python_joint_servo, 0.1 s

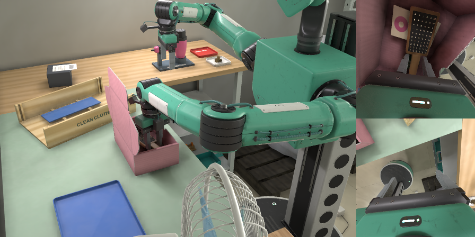R joints 150 80 -126 123 -69 104 -137, 402 -416 207, 0 0 -100, 0 -100 0, 110. L joints 97 6 -99 87 -82 82 11, 553 -91 39, -1 0 -100, -93 -36 1, 36. Torso joints 510. Base. Camera 781 902 733, -26 -82 -50, -95 31 -1
right.servo_j([2.625, 1.396, -2.207, 2.148, -1.211, 1.821, -2.400])
right.gripper.move(0.110)
left.servo_j([1.698, 0.098, -1.731, 1.512, -1.429, 1.429, 0.191])
left.gripper.move(0.036)
torso.move(0.510)
base.move(0.000, 0.000, 0.000)

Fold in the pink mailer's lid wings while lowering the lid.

right.servo_j([2.624, 1.397, -2.208, 2.150, -1.212, 1.820, -2.400])
left.servo_j([1.714, 0.097, -1.729, 1.512, -1.413, 1.433, 0.190])
